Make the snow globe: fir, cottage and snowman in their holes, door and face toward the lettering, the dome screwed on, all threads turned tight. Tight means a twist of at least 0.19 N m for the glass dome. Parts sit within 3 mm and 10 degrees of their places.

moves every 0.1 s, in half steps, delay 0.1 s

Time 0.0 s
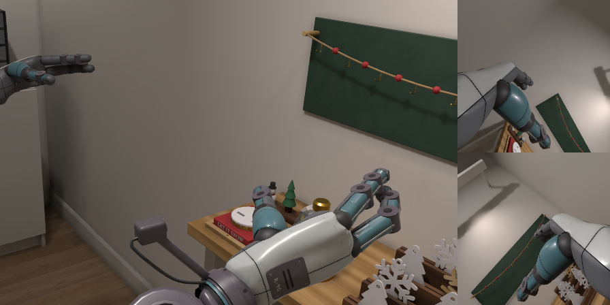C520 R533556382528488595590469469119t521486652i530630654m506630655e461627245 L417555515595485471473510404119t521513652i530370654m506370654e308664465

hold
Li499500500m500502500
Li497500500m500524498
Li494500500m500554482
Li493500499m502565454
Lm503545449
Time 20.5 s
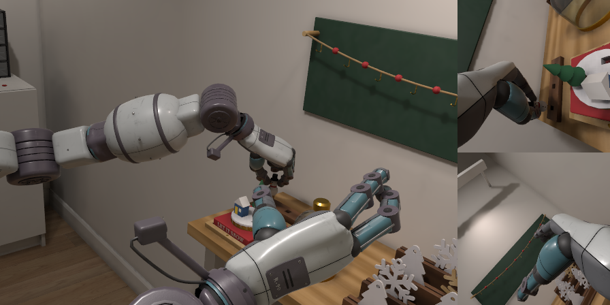C520 R533556382528488595590469469119t521486652i530630654m506630655e460627245 L537612524515585550402507517003t521458653i524423654m509445590e397604509

L492404472t501491497i501509498m500500496
L489404464m500500496
L486412454m500500496
L479436435502498501500m500500496e512476502
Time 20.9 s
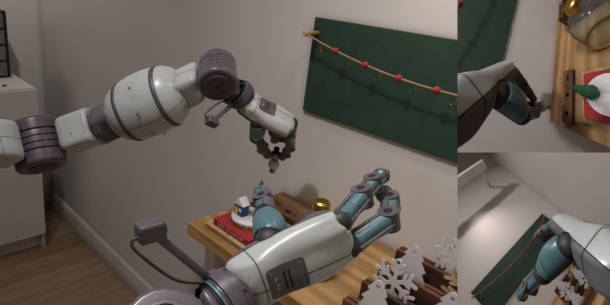C520 R533556382528488595590469469119t521486652i530630654m506630655e460627245 L534594518516585550402508518002t521457653i524424655m509445585e400599509

L475464415e508490499
L471486404502496501500m500500496e507504495
L471500404
L473520414499496502500
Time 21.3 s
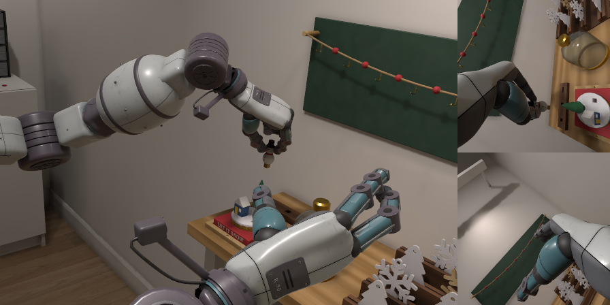C520 R533556382528488595590469469119t521486652i530630654m506630655e461627245 L529586500515584552402507516002t521457653i524424655m509445580e402596509

L477538431499496502500m500499499
L487558457
L496572480
L498576496
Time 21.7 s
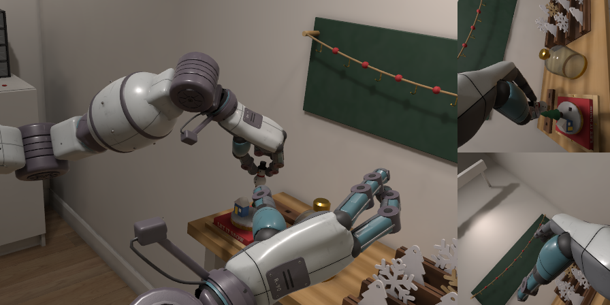C520 R533556382528488595590469469119t521486652i530630654m506630655e461627245 L525598487513584552401507514003t521457653i524424655m509444579e401604507

L500570500
L500552500
L500534500
L500516500
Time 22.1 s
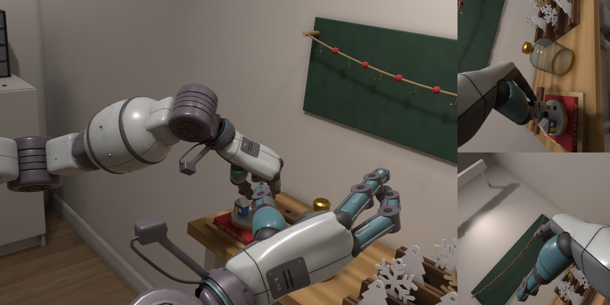C520 R533556382528488595590469469119t521486652i530630654m506630655e461627245 L525610487513585552401507514003t521457653i524424655m509444579e398610506

hold
L500500500
hold
L498502499501502498500
L494506500502506491500e474506512
L489512501503510484500
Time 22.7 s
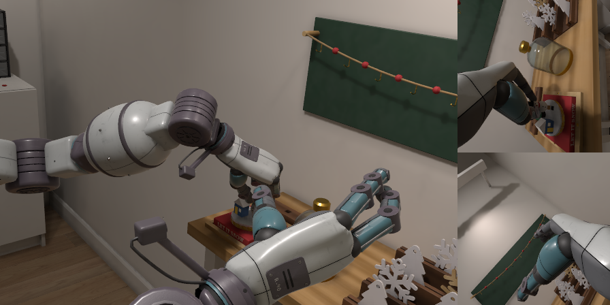C520 R533556382528488595590469469119t521486652i530630654m506630655e461627245 L525610487515584552401508515003t521457653i524424655m509444579e396611507

L492512501
L497508500500502494500
L501508498
L501512498
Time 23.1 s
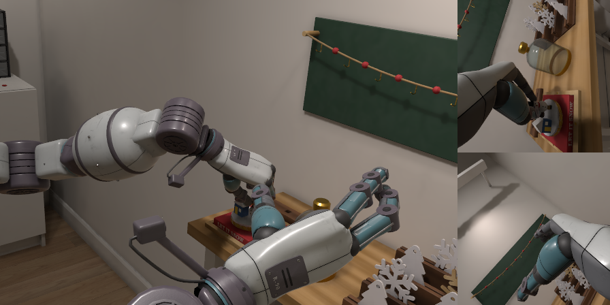C520 R533556382528488595590469469119t521486652i530630654m506630655e461627245 L523612487523582552403514519003t521457653i524424655m509444579e391613508

L500506500
hold
hold
hold
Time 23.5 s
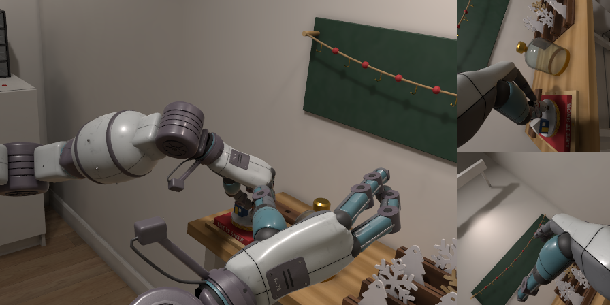C520 R533556382528488595590469469119t521486652i530630654m506630655e461627245 L523614487523582552403515519003t521457653i524424655m509444579e390614508

L500508500t501496499i501505499
L500514500t500501500i500501500
L500512500i500499500
L500506500
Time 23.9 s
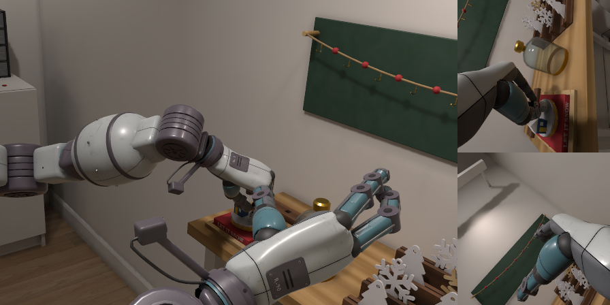C520 R533556382528488595590469469119t521486652i530630654m506630655e461627245 L524616487523582552403515519005t521459653i524423655m509444579e390615508

Lt500501500i500499500
L500500500i500499500
L500488500t500505500i499495500m500500501
L500472500499498502500t500509500i499491500m500499504
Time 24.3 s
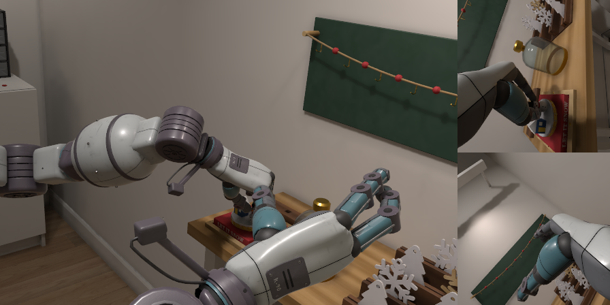C520 R533556382528488595590469469119t521486652i530630654m506630655e461627245 L523616487523582552403515519007t521460653i523421655m509444579e390615508

L503446497497494503500t500512500i499490500m500500507
L507428495496490502500t500512500i499490499m500500507
L516422490489476501500t500511500i499491499m499500507
L526426485482462503500i499495500m499501506e585460468
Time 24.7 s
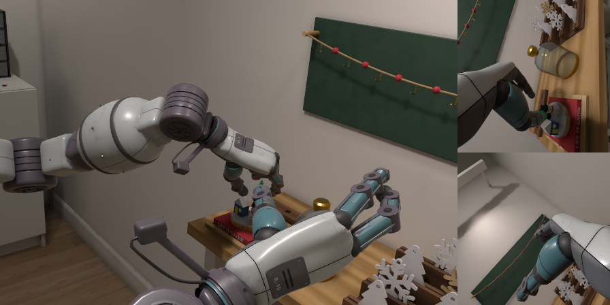C520 R533556382528488595590469469119t521486652i530630654m506630655e461627245 L525601486517585550401514509029t521475653i522407654m509444588e399609506

L535430477478454505500m500501505e600454454
L540436474476450503500m500500502e603454443
L544448469476448501500m500500501e598460437
L547460466477448499500e591462433
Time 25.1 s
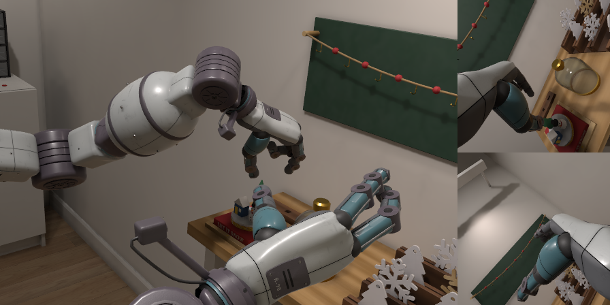C520 R533556382528488595590469469119t521486652i530630654m506630655e461627245 L532588480500593536405511471033t521479653i521405655m508445592e420600495

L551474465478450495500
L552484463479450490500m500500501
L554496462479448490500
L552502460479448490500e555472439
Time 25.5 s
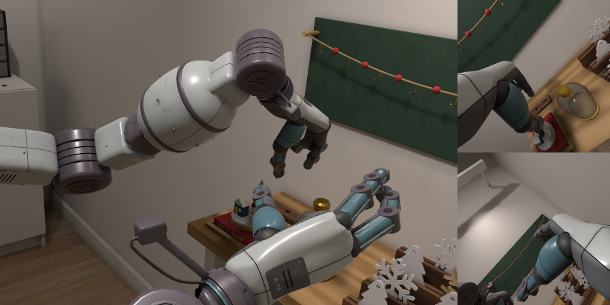C520 R533556382528488595590469469119t521486652i530630654m506630655e461627245 L541585473494598520420507441033t521479653i521405655m508445593e432596483

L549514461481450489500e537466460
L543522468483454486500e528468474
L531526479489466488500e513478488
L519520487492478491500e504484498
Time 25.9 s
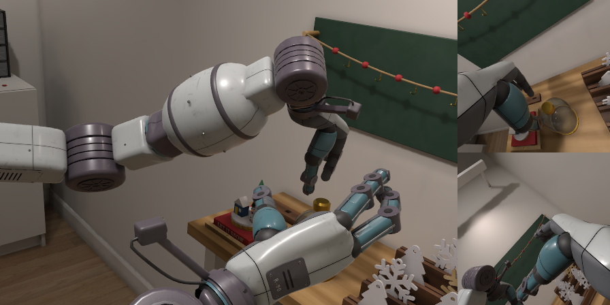C520 R533556382528488595590469469119t521486652i530630654m506630655e461627245 L551588465498600504446502416033t521479653i521405655m508445593e442589473

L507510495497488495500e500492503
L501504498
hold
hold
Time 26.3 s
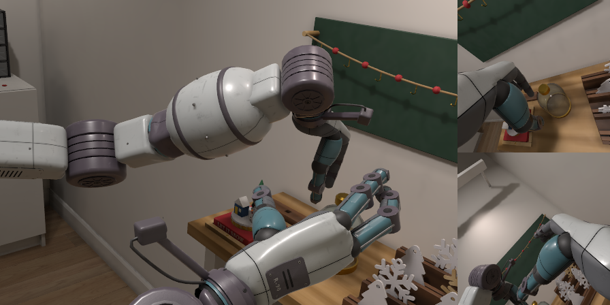C520 R533556382528488595590469469119t521486652i530630654m506630655e461627245 L553590463501600502453502412033t521479653i521405655m508445593e442587473

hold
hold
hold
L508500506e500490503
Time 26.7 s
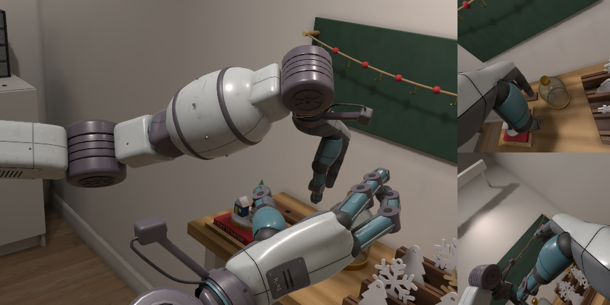C520 R533556382528488595590469469119t521486652i530630654m506630655e461627245 L553590463501600502452502412033t521479653i521405655m508445593e442587473

L517500511e503480503
L530500520500498500500e508466499
L542502525e513464490
L548498530498498499500e521466478
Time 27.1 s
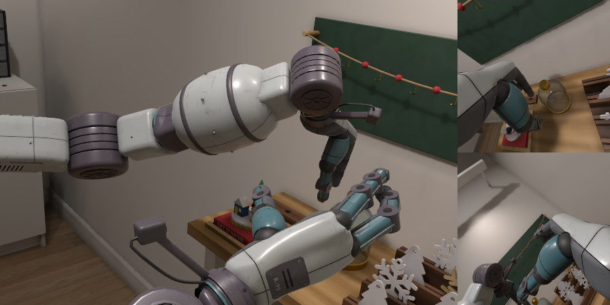C520 R533556382528488595590469469119t521486652i530630654m506630655e461627245 L559590467500600502453502412033t521479653i521405655m508445593e444581472

L549500529498498499500e521468473
L549500529501498498500
L546500529501498498500
L536500523
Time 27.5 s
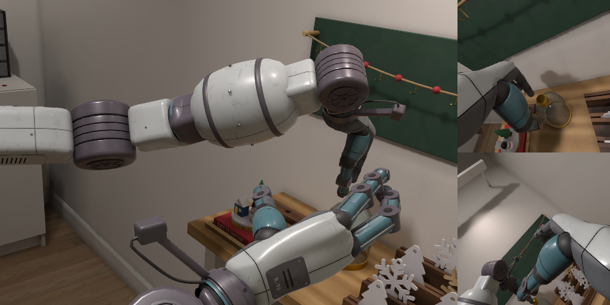C520 R533556382528488595590469469119t521486652i530630654m506630655e460627245 L570590474500600501455501411033t521479653i521405655m508445593e449573465

L524500515501498498500
hold
L503500503
hold
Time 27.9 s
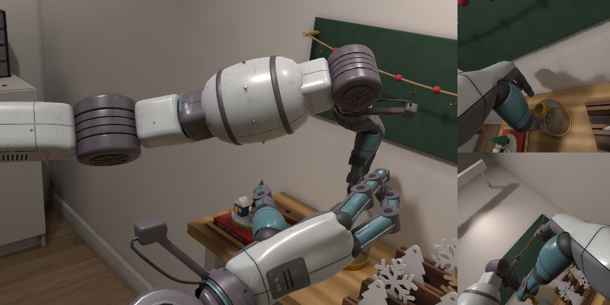C520 R533556382528488595590469469119t521486652i530630654m506630655e460627245 L573590476500600501456501410033t521479653i521405655m508445593e451570462

hold
L500506500t500498500i500502500
L501514498500498500500t500495500i500505500
L501528498500496500500
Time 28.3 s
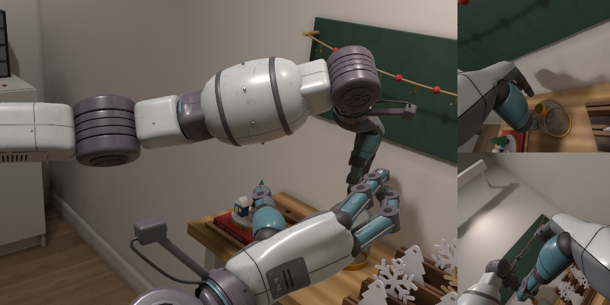C520 R533556382528488595590469469119t521486652i530630654m506630655e460627245 L573591476500600502456502410031t521477653i521407655m508445593e451571462

L501536498501496498500t500496500i501505500
L501532498501496498500t500496500i501505500
L500518500i501505500
L500508500500498500500t500496500i500505500
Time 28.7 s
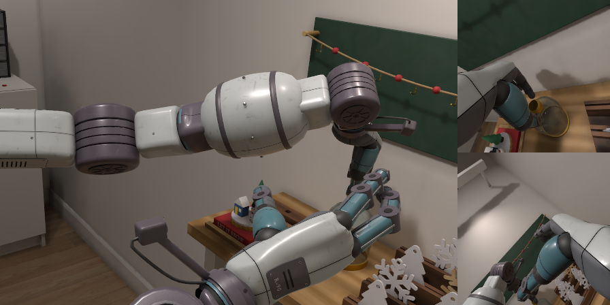C520 R533556382528488595590469469119t521486652i530630654m506630655e460627245 L573598475501600502459502409023t521472653i523413655m508445593e450575462

Lt500496500i500505500
Lt500496500i500505500
Lt500496500i501505500
Lt500501500i500501500
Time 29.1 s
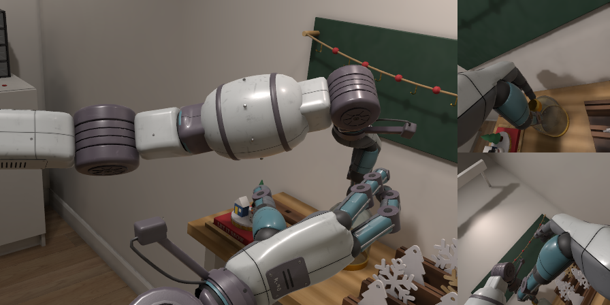C520 R533556382528488595590469469119t521486652i530630654m506630655e460627245 L573598476501600502459502409017t521469653i523418655m508445593e451575461

Lt501495499i501506499m500500499
Lt501488497i502512496m500501496
Lt501483496i502516495
Lm500500496
L498498499i502515496m500500496
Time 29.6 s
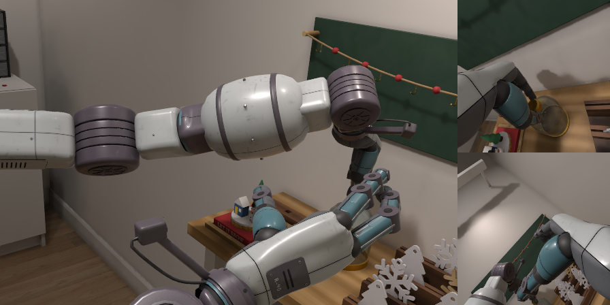C520 R533556382528488595590469469119t521486652i530630654m506630655e460627245 L573598476501600502459502409014t521467653i523420654m509446589e451575461

L498490499500498500500m500500496
L499478502500496500500m500500496
L495456503500488500500
L486436504500480500500t502484496m500500496
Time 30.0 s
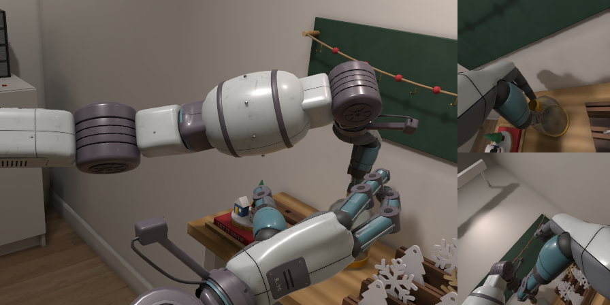C520 R533556382528488595590469469119t521486652i530630654m506630655e460627245 L573595476501600502461502408014t521468653i523420654m509446584e451574461

L476420506500472500500
L467416511500464500500m500500497
L461414514500460500500m500499498e505436485
L459422515502460501500
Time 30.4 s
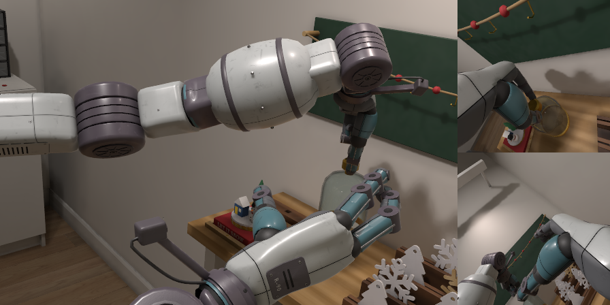C520 R533556382528488595590469469119t521486652i530630654m506630655e460627245 L566577478501600502487502401014t521467653i523420655m509445580e453561457

L463442513502468501500
L471466509502478501500e499468502
L477480509500482503500e488456514
L477480509500484503500e481434523
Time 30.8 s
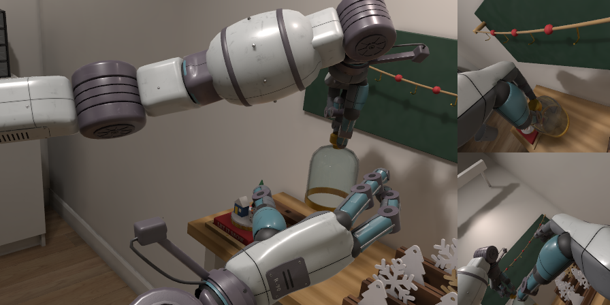C520 R533556382528488595590469469119t521486652i530630654m506630655e461627245 L560568480501600502505502400014t521467653i523420655m509445579e453555457

L474476509500484500500e477432527
Re500496500 L468476512498482499500e475428526
L460484516497478500500e471426525
L455484519499474502500e468426522
